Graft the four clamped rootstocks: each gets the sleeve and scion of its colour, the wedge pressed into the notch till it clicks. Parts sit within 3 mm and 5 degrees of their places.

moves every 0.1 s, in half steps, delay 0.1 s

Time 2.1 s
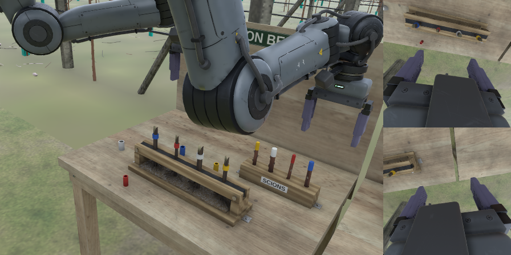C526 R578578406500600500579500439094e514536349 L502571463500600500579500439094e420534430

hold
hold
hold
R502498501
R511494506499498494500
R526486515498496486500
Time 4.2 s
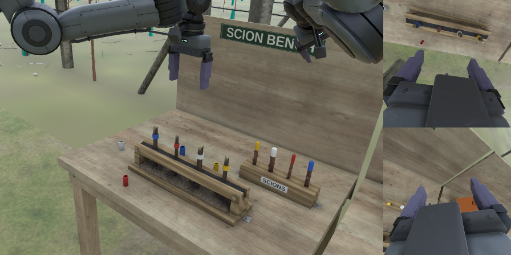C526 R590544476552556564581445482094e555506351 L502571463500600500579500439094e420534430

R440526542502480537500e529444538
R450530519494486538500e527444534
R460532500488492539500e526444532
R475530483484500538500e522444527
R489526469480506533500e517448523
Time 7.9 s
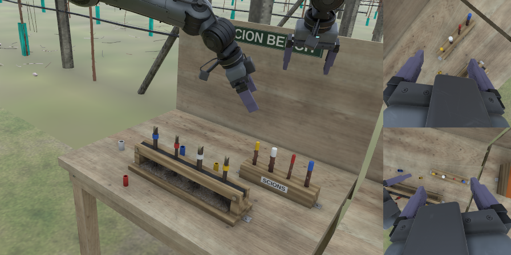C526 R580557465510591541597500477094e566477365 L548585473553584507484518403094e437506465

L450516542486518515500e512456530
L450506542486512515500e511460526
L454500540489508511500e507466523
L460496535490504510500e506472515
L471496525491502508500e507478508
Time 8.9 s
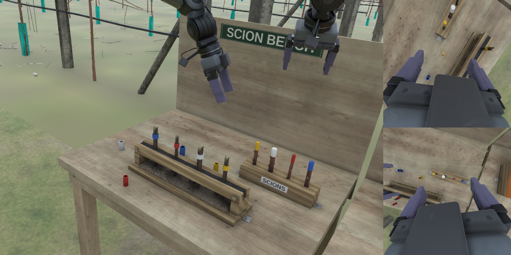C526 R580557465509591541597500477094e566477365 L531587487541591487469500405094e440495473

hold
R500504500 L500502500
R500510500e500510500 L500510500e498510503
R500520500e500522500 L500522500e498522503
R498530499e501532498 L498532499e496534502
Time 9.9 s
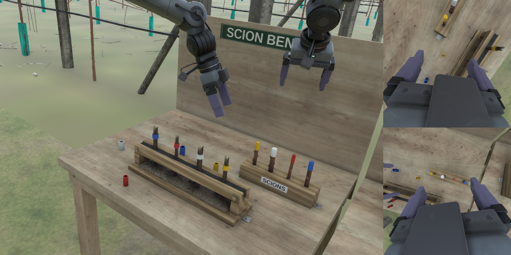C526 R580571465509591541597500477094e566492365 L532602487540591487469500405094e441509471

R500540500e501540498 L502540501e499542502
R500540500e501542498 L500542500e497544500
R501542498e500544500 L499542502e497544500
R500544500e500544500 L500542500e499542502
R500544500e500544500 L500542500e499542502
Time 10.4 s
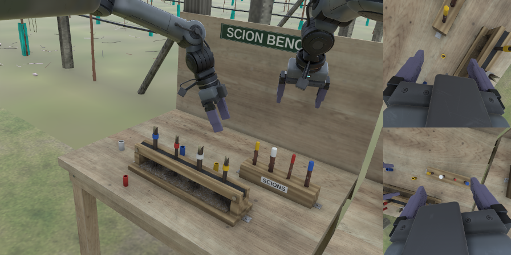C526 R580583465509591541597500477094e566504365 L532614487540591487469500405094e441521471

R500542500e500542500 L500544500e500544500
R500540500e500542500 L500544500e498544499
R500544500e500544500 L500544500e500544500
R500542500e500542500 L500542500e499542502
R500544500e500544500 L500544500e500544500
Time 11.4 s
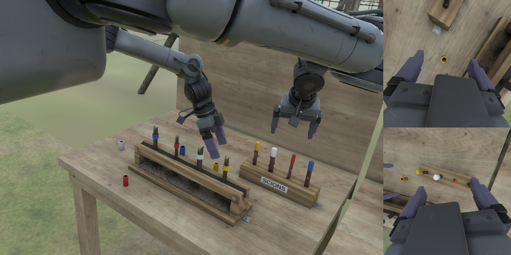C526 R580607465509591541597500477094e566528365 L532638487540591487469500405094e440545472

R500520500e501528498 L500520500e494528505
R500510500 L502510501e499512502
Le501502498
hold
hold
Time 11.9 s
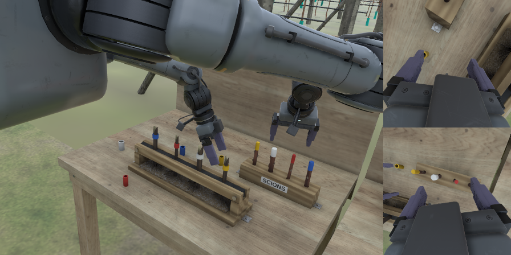C526 R580611465510591541597500477094e566531364 L532641487540591487469500405094e440549473

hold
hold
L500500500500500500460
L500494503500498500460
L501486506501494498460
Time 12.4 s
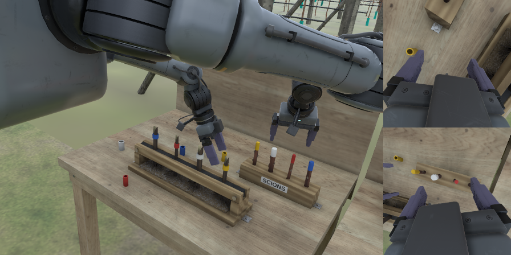C526 R580611465510591541597500477094e566531365 L532642487540591487469500405094e440549473

L506486512501484496500
L507492520499476494500
L510500523498470493460
L511506529499464492463
L512508530499462492500
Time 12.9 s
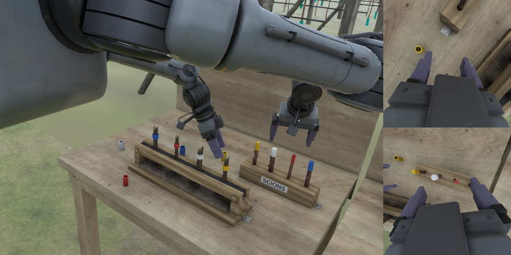C526 R580611465509591541597500477094e566531365 L534639492546589496490500401047e434552475

L511508531499464492500
L512508530502464491500
L510508530502464491500
L510508530502464491500
L510506530503464492500
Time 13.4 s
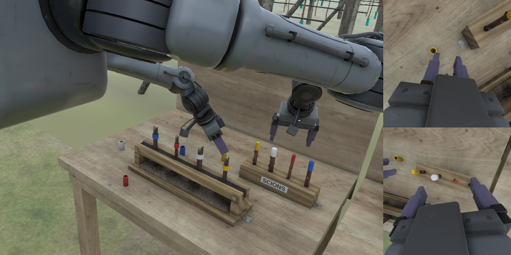C526 R580611465509591541597500477094e566531365 L537641501552585513525500403031e432557473

L511506529503466492500
L508506526503468492500
L504506521504474495500
L503504512502484497500
L504502505501494498500
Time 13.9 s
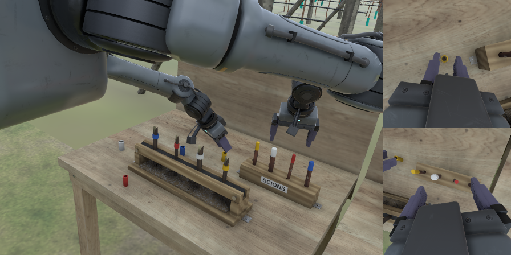C526 R580611465510591541597500477094e566531365 L539643507550581530551500414031e434560469

hold
hold
hold
L500512500
L500526500
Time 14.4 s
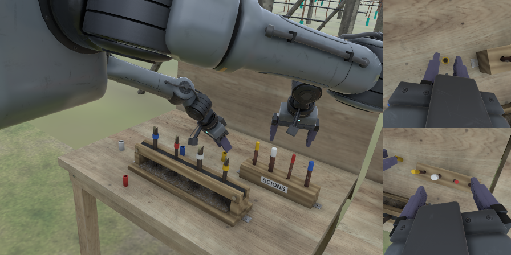C526 R580611465509591541597500477094e566531365 L539644508550581531553500415031e435560468

L500534500
L500534500
L500530500
L500524500
L500512500
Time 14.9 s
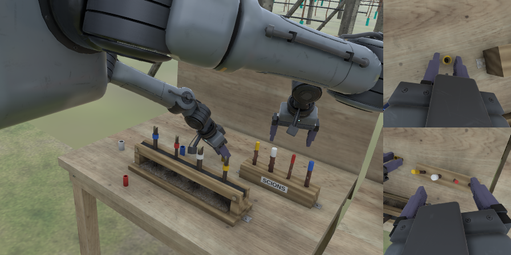C526 R580611465510591541597500477094e566531365 L539653508550581531552500415031e442560461

hold
hold
L500500500500498500481
hold
hold
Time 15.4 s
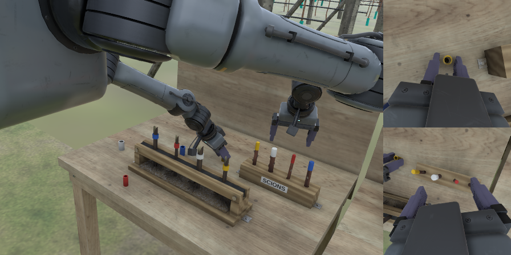C526 R580611465509591541597500477094e566531365 L539653508550581531553500415026e442560461

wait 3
L500500500500500500495
hold
hold
L500486500500500500504
L500468500e468498536
L498446496500502500500e456494547
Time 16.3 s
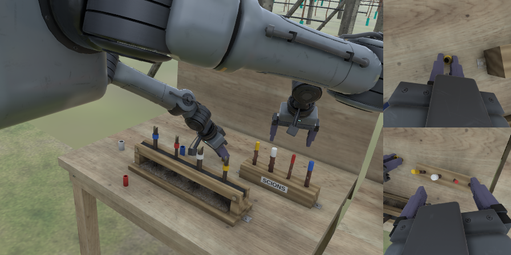C526 R580611465510591541597500477094e566531364 L539651508550581531553500415017e439560464

L499430484500506503500
L496430462500512507500
L495438441498516509500
L494448422500522510500
L494454412500526513500
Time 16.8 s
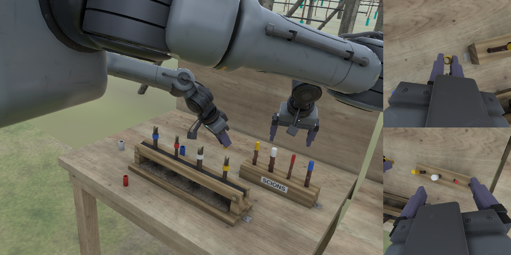C526 R580611465509591541597500477094e566531365 L538633498549583527545502410017e428559474

L494458410501526516500
L494458410502528514500e513492500
L493458407502528514500e520488497
L492456408503528515500
L494456410505528514500
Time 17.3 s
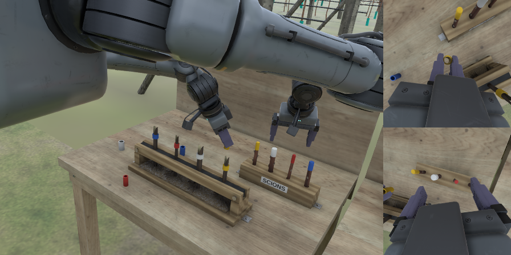C526 R580611465509591541597500477094e566531365 L536621473543588517520509402017e431557474

L493456407505528514500
L493456407505528514500
L495458411506526512500e550470481
L495468421506524512500e549456489
L494482435504520511500e542454494
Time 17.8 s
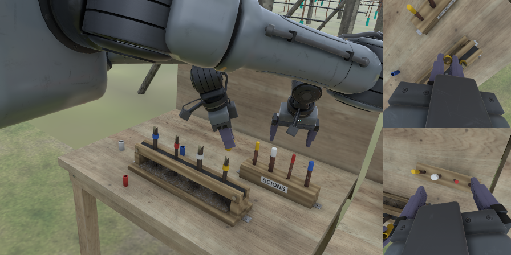C526 R580611465510591541597500477094e566531365 L534609449537592512493516401017e442551469

L496498456502514507500e528466496
L497508478502506504500e514482498
hold
L501502498
hold
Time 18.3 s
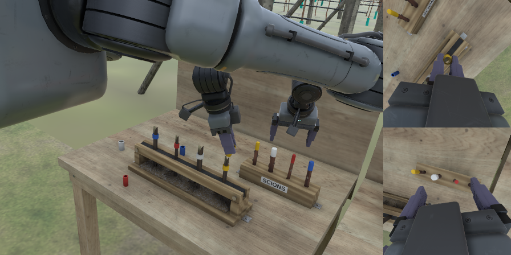C526 R580611465510591541597500477094e566531365 L533608441534593511484517403017e446546469

L500500500500502500500
hold
hold
L500506500
L500510500500500497500e497494508
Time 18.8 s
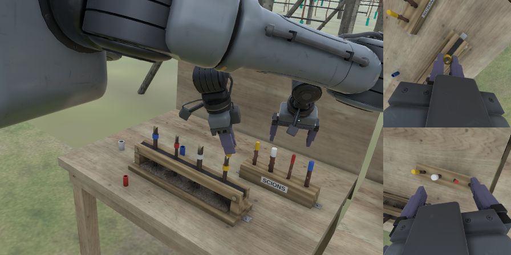C526 R580611465509591541597500477094e566531365 L533609441534593511483517403017e446546469

L499510502e497488510
L499506502e500490507
L499504502
L496502502
L495500504e499494504
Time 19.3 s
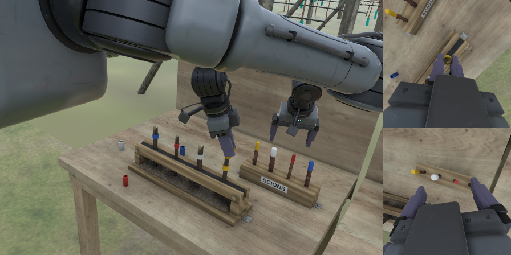C526 R580611465510591541597500477094e566531365 L533611442535593511484517403017e445545471

L495500504e500488507
L495500504498500499500
L494502505494498495500
L494504505490498490500
L494506505487500485500
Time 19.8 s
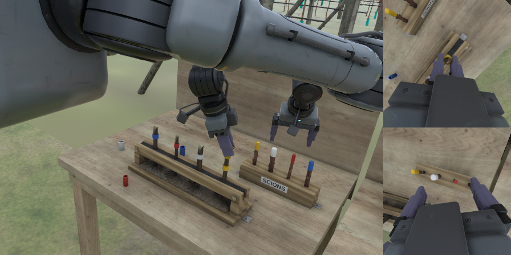C526 R580611465510591541597500477094e566531365 L532611442539592507485515402017e440545475

L493504502483500479500
L495502504480500477500
L496504502483500479500
L498504503486500482500
L499500502491500488500
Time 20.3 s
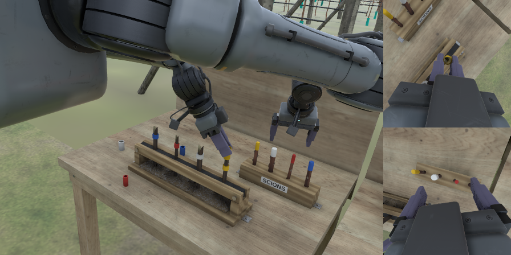C526 R580611465509591541597500477094e566531365 L531612443556583494486502401017e423553481

hold
hold
hold
L500510500
L500518500
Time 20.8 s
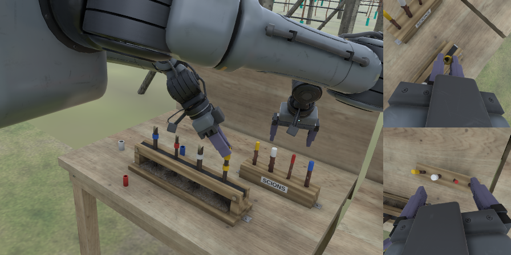C526 R580611465509591541597500477094e566531365 L531612443559581492486500401017e422554481

hold
L500504500
hold
hold
L497504500
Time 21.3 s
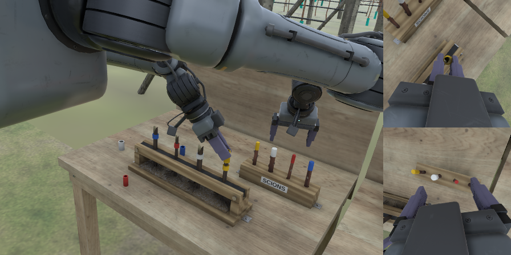C526 R580611465510591541597500477094e566531365 L531614443559581492486500401017e422555481

L497508500501500498500
L494512501501500498500
L493514500500500497527
L492514501500500500500
hold
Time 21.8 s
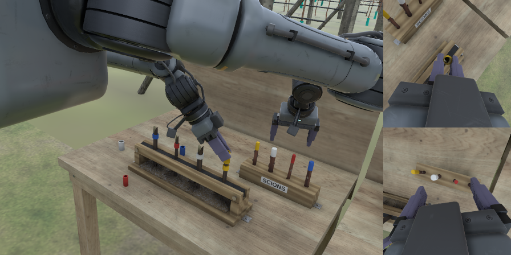C526 R580611465510591541597500477094e566531365 L531615443561579492486501401017e420556481

hold
hold
hold
hold
hold
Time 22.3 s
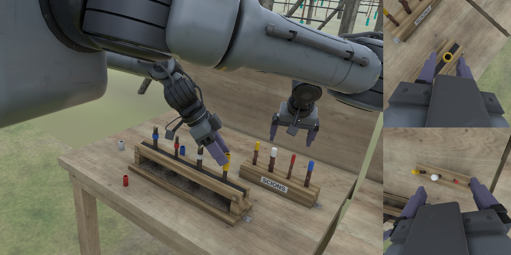C526 R580611465509591541597500477094e566531365 L530617443560580492486501401044e419556481

L501482498e504488508
L500464500
L492446507500502500500
L481438518
L460456535500504503500
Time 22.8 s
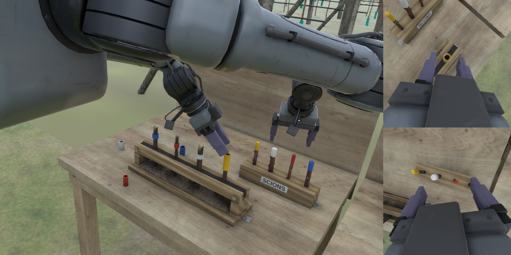C526 R580611465510591541597500477094e566531364 L528606445560580492485501401044e419551485

L440480552501508506500
L426498564500510507500
L418508571501510506500e418476531
L417512572501510506500
L417514572501510506500
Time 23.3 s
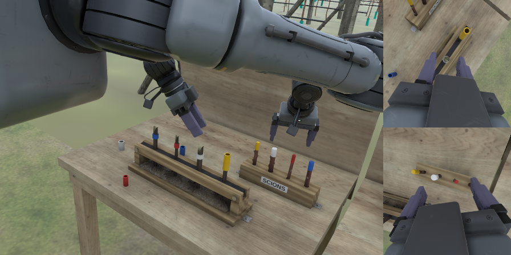C526 R580611465509591541597500477094e566531364 L508605462555583488477501403044e399545493

L417514572502510507500
L417512572502510507500
L418512573501510506500
L417514572501510506500
L417514572502508507500e439470501
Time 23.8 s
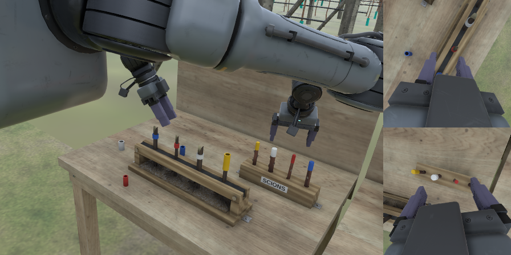C526 R580611465509591541597500477094e566531364 L485608482549586484468500405044e378540495

L418512573502508507500e444468500
L417512575502510507500
L416512574502510507500
L417512572502510504500
L420514572502510504500
